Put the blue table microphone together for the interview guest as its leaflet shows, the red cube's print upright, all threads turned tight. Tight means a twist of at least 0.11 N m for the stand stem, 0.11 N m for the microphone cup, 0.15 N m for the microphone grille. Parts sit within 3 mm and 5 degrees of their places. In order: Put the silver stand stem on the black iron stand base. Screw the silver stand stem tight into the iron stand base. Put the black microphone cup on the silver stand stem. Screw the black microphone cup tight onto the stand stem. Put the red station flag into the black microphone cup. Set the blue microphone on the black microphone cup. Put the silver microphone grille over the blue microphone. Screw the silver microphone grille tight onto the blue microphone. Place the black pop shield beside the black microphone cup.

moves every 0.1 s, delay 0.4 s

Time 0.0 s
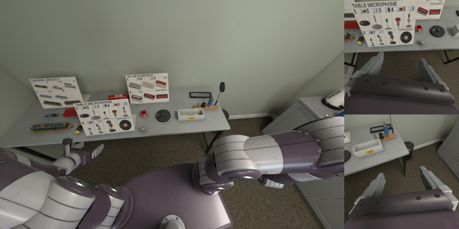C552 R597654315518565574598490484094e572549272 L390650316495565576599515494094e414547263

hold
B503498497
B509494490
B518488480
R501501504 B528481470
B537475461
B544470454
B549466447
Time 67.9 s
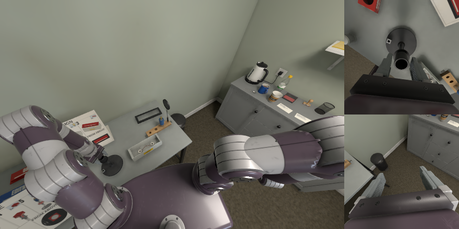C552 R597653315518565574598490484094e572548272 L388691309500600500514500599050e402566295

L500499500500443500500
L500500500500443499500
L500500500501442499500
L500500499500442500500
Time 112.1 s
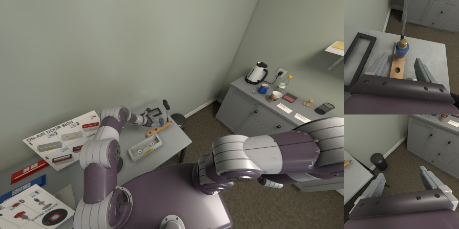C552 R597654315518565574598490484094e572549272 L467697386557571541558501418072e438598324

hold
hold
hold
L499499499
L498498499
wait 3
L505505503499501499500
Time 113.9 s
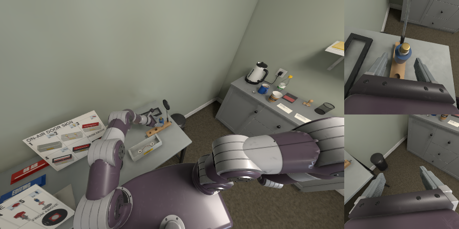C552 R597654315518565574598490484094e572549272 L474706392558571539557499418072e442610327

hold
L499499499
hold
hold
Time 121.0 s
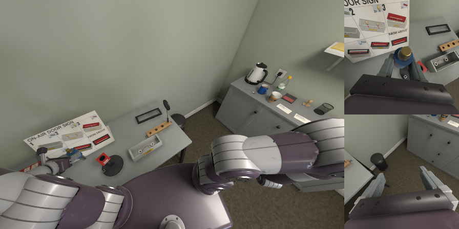C552 R597655315518565574598490484094e572550272 L368662308493571570600500509041e400556261

L516507501
L507510500
L501507500
hold
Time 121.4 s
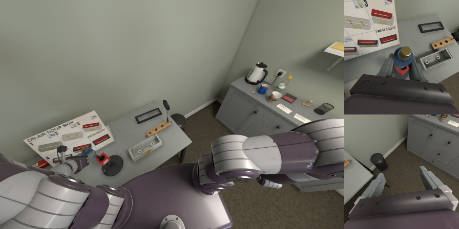C552 R597655315518565574598490484094e572550272 L386662310493571570600501509041e407554263

hold
hold
hold
hold
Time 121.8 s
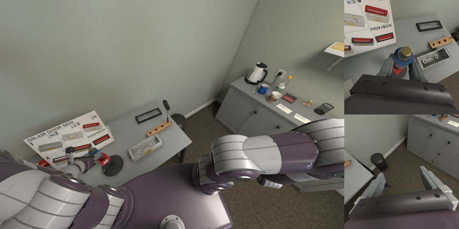C552 R597655315518565574598490484094e572550272 L389666310493570571600501509041e405557264

hold
hold
hold
L499498499499500500500
L497498498499500499500
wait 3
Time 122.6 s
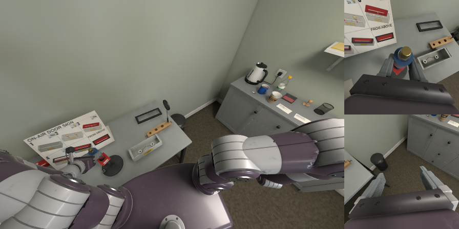C552 R597655315518565574598490484094e572550272 L388666310493571570600501509041e406556264

hold
hold
hold
hold
L500500500
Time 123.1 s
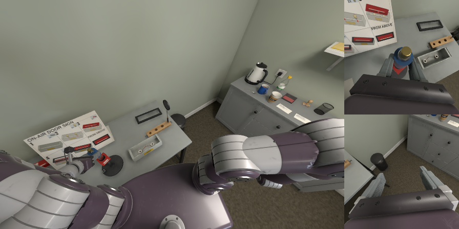C552 R597655315518565574598490484094e572550272 L388665309494571570600500509041e405556264

hold
L500501500
L500501500
L500502500
L500503500
L500503500
L500502500
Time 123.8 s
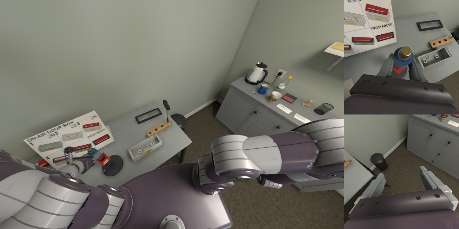C552 R597655315518565574598490484094e572550272 L388666310494571570600500509041e405557264

L500501500
hold
hold
hold
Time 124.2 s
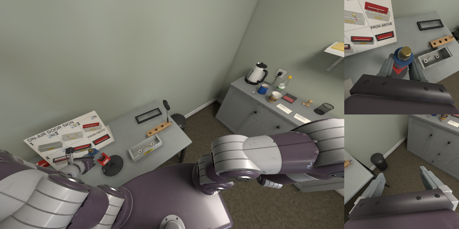C552 R597655315518565574598490484094e572550272 L388668310494571570600500509041e404558265

L501504500
L501510500
L500514500
L500513500
L500513499
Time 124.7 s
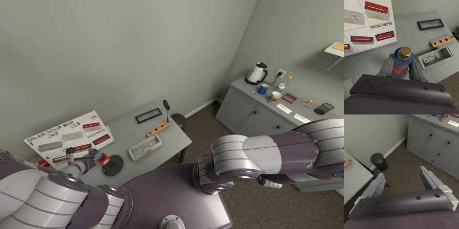C552 R597655315518565574598490484094e572550272 L388668310494571570600500509041e403559265

L500511499
L500508500
L500505500
L500503500
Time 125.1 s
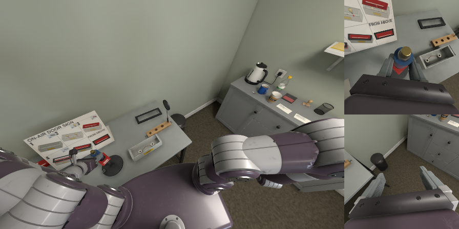C552 R597655315518565574598490484094e572550272 L388674310494571570600500509041e400564266

L500503500
hold
hold
hold
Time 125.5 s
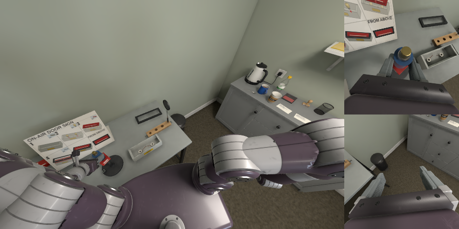C552 R597655315518565574598490484094e572550272 L388678310494571570600500509041e398567267

L500501500500500500523
hold
hold
hold
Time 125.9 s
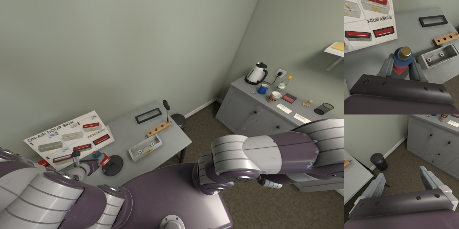C552 R597655315518565574598490484094e572550272 L387678310494571570600500509041e397568267

hold
hold
L501491492
L502483484
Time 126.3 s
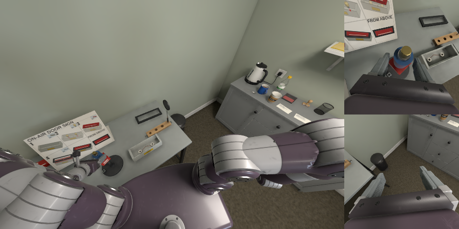C552 R597655315518565574598490484094e572550272 L388679310494571570600500509064e397568267

L503476475
L503475470498501498510
L500488467495502492500
L497506468491503487500
L493519472487502485500
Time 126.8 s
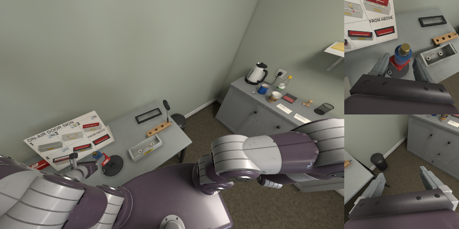C552 R597655315518565574598490484094e572550272 L388673304493571570600500509064e400562261

L491525475485501486500
L491527475484501488500
L492528473483500490500
L491528472481499493500
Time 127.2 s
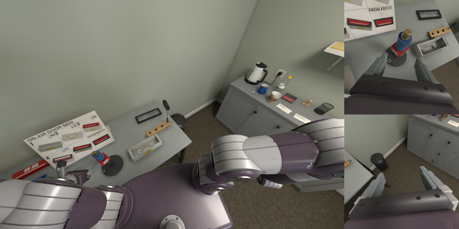C552 R597655315518565574598490484094e572550273 L387672291506578562599486507074e396559254

L490529471480498495500
L488531470480497498500
L487532469480496502500
L486533468481496506500
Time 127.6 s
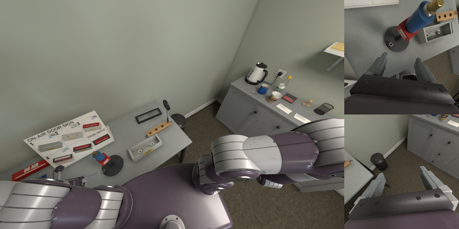C552 R597655315518565574598490484094e572550272 L384684280519588543596473512074e386564254

L485533468482495509500
L485531470485495510500
L486528473488495511500
L489521478491496509500
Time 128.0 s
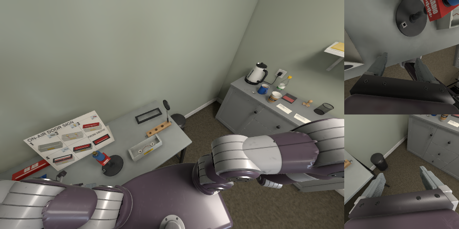C552 R597655315518565574598490484094e572550272 L379697267517597519595478523074e380572256

L493514485494497507500
L496507492497499505500
hold
hold
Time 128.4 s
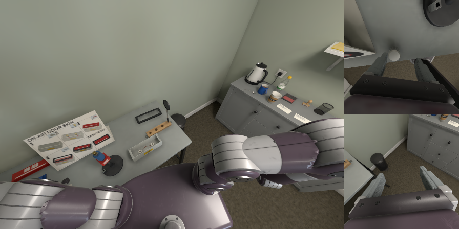C552 R597655315518565574598490484094e572550272 L374709256504600503595495532074e379582254

hold
hold
hold
hold
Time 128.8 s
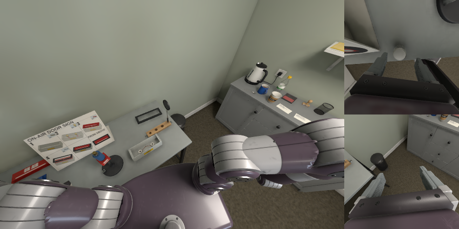C552 R597655315518565574598490484094e572550272 L373711254500600500594500533074e382584254

L498507499
L496515498500499499500
L497520498
L497521499
L499519500
L500514500
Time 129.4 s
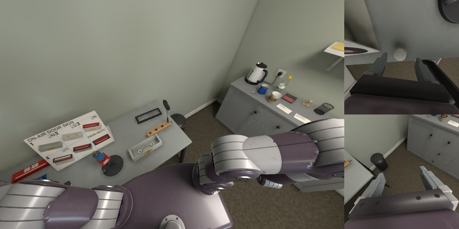C552 R597655315518565574598490484094e572550272 L372714253501600500594499534074e380587253

L501511500
L500509500
hold
L500501501
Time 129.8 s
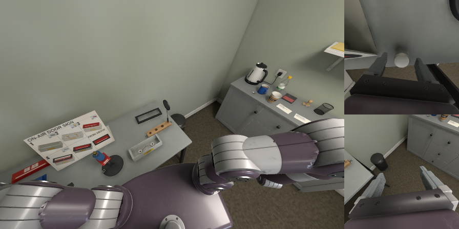C552 R597655315518565574598490484094e572550272 L372723253501600500594499534074e379595253

hold
hold
L500499500
hold
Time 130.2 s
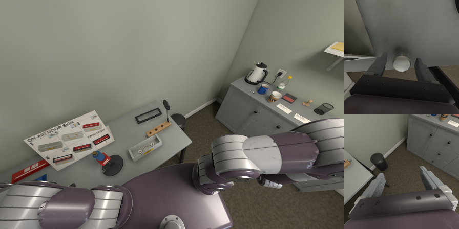C552 R597655315518565574598490484094e572550272 L372725253501600500594499534074e379598253

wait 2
L500500500500500500460
L500500500500500500460
L500499501500500500460
L500499501500500500490
L501499500500500500490
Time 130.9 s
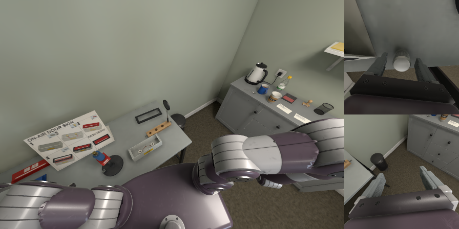C552 R597655315518565574598490484094e572550272 L372725253501600500594499534074e379598253

L501499500500500500490
hold
hold
hold
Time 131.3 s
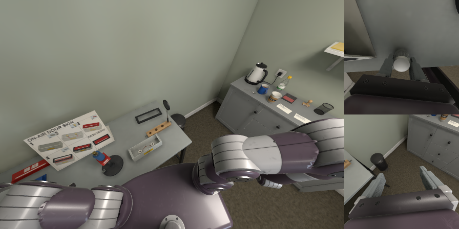C552 R597655315518565574598490484094e572550272 L372725253501600500594499534043e379598253

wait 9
R495501509500496500476e499500500 L501489500e496489501
R489502518500492500500e502503510 L501477500e497478501
R481503528501487500500e501501508 L501466501e499467501
R474504535501484500500 L502460502
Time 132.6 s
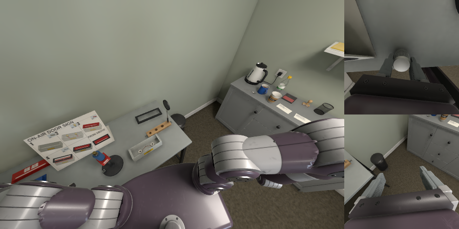C552 R597655315518565574598490484094e572550272 L372725253501600500594499534043e379598253

R468505539501482500500 L504454508
R463505541502481500500 L506450515500499500500
R459505540502480501500 L508451523
R456505539502481501500 L510455528500498499500
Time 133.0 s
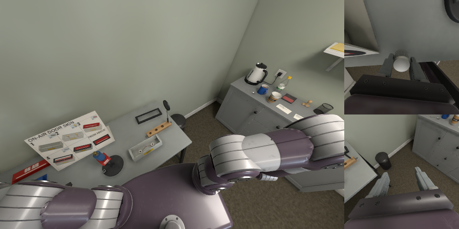C552 R590657325506564577600490501070e572552279 L372713253500600500594500534043e380586253

R453505536502482501500 L512458532500497499500
R451505533502483501500 L512459533e532464522
R450505530502484501500e486508532 L510458534500498499500e540466518
R449505527502484502500 L513459533499498497500e547471513
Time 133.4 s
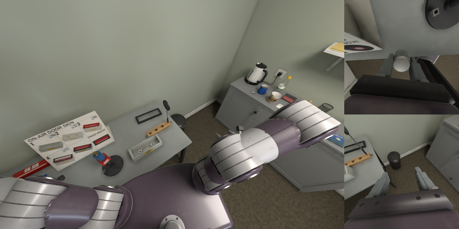C552 R573659342485563576596490527070e571555291 L373693261500600500593500536043e383565260

R447502524503484502500 L512449533496497497500e551465512
R445503521502485502500 L511442533495496499500
R446504518502485502500 L511450533497497500500
R444504515502485502500 L511458534500497499500
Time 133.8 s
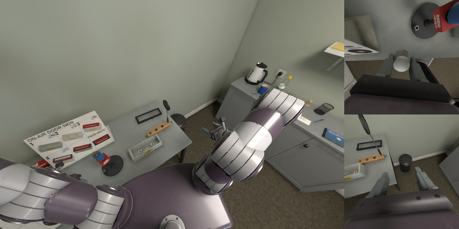C552 R553661354467561571587491548070e565557304 L378678275499600504593499538043e394552267

R442504512502486502500 L510460536
R442504509501486502500 L511463537501497499500
R442504506501486503500 L511468537501497499500
R442504503501486503500 L510474534501497500500
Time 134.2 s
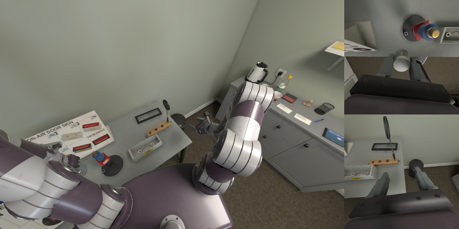C552 R530663362451559564575491566070e554560315 L382656289499600499591501542043e414540269

R442504500501487503500 L509482528
R442504497501487503500 L506489520
R442503494501487502500 L503495510501499499500
R442503491501487502500e468511501 Le499500501
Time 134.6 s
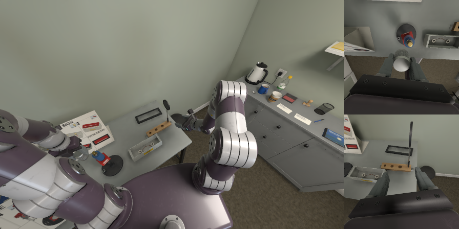C552 R506665366438557554561492579070e542564322 L387643304499600499589501545043e424537270

R443503488501487503500
R444504486500487503500
R445504484500487503500
R445504481500487503500
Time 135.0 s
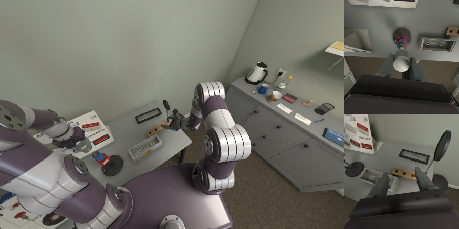C552 R482667364428555542546493588070e528568324 L388641309500600500589500547043e425537271

R446504478500487503500
R447504476499487503500 L501498499
R449503473499487503500
R451503470499488502500
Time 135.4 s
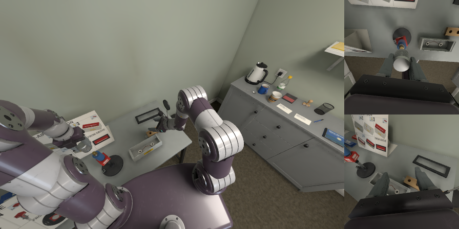C552 R459669359420552528530494595070e514573324 L388641309500600500589500547043e425537272

R452504468499488502500
R453504466499487503500
R455504463499487503500
R458504461499488503500
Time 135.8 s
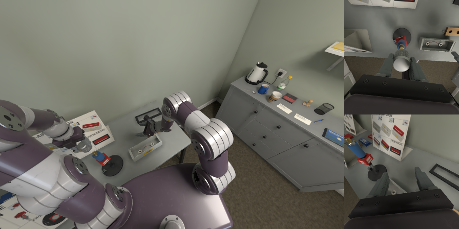C552 R437671348414550513513496599070e502578322 L388640309500600500589500547043e425537271

R460503459499488503500
R462503458498488502500
R466503459499488502500
R471503463499489502500
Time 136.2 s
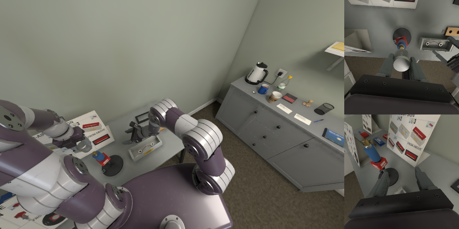C552 R418674334412547497495498600070e491583317 L388641309500600500589500547043e425537271

R479502471499492502500
R486501479499495501500
R494500488499497501500
hold
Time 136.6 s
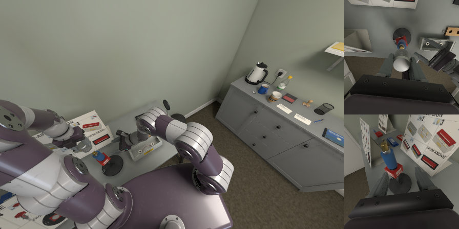C552 R403676318413545481479499598070e482589311 L389641310500600500589500547043e426537272

hold
hold
hold
hold
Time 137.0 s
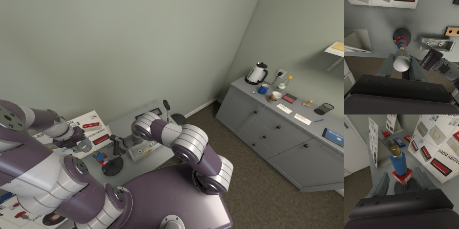C552 R399676312413544477474500597070e479591309 L389641310500600500589500547043e426537272

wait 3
R502498499 L502499499
L502499498
R502498499
hold
hold
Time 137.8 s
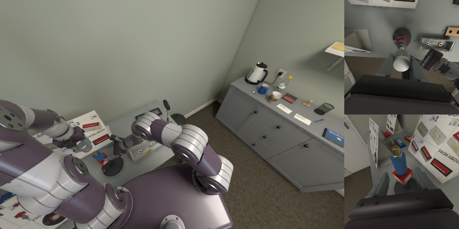C552 R399676312413544476474500597070e479591309 L389641310500600500589500547043e426537272

R494503496
R486507493500500499500
R481510492
R480510492
R483508493
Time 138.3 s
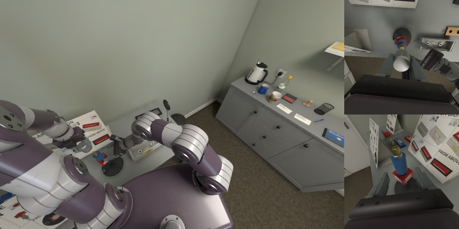C552 R399676312413544477474500597070e479591309 L389641309500600500589500547043e426537272

R486507495
R489505496
R492504496
R496501498
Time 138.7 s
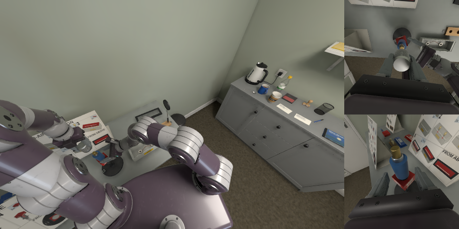C552 R391680309414545476474501596070e474597306 L389641309500600500589500547043e426537272

hold
hold
hold
R501499499
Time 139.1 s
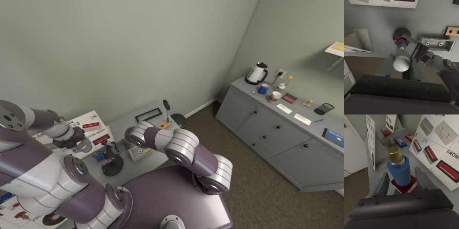C552 R386683308414545476474501597070e472601305 L389641309500600500589500547043e426537271

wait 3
R501499500
R501499500500500500460
R501499500500500500460
R501499500500500500460
R501499500500500500490
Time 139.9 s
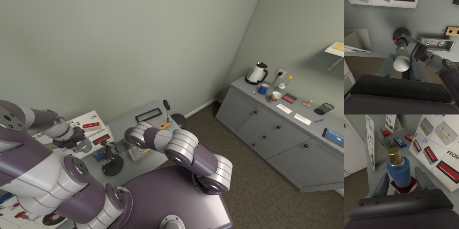C552 R386683308414545476474501597070e472601305 L389641309500600500589500547043e426537272

R501499500500500500490
R501499500500500500490
hold
hold
hold
